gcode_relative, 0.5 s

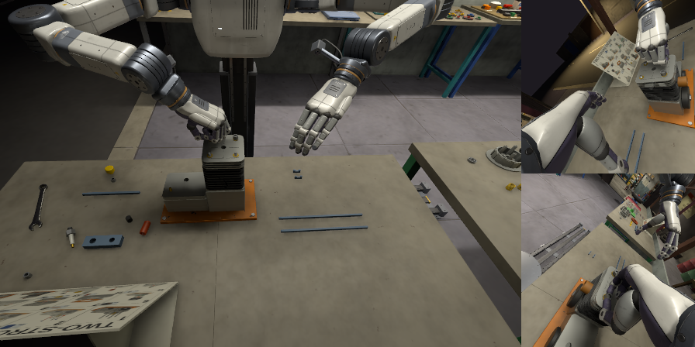R 482 -81 215, 0 0 -100, 0 100 0, 1, tips 18 34 106, 19 57 107, 7 43 71, -10 40 62, -21 39 57. L 545 154 273, 12 -13 -98, -69 70 -18, 96, tips 15 19 119, 21 -112 121, 4 -112 122, -12 -113 118, -28 -111 98. Base. Camera 992 -19 626, -69 10 -72, 9 99 5

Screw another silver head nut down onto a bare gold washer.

T1 G91 G1 X0.4 Y-0.3 Z-0.1 A0.1 B0.0 C-3.5 S0.0
T1 M100 (thumb) 0.7 1.0 -0.8
T1 M100 (index) 0.6 -1.8 -0.8
T1 M100 (middle) 0.1 0.1 -4.0
T1 M100 (ring) 0.2 0.7 -4.1
T1 M100 (little) -0.3 0.1 -2.5
